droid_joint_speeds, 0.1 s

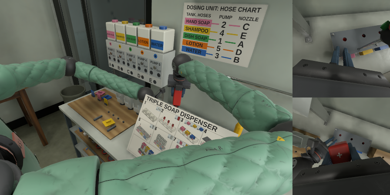R joints 87 35 -87 100 -103 75 -146, 845 -49 217, 27 19 -94, 53 -85 -1, 42. L joints 77 35 -96 104 40 -55 62, 845 14 57, 59 -27 -76, -41 -91 0, 13. Torso joints 620. Base. Camera 163 -458 669, 62 58 -52, 68 -73 0

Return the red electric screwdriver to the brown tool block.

[0.07, 0.04, 0.06, 0.01, 0.10, 0.06, -0.02, 0.71, 0.00, 0.00, 0.00, 0.01, 0.00, -0.01, 0.00, 0.88, 0.001, 0.000, 0.000, 0.00]
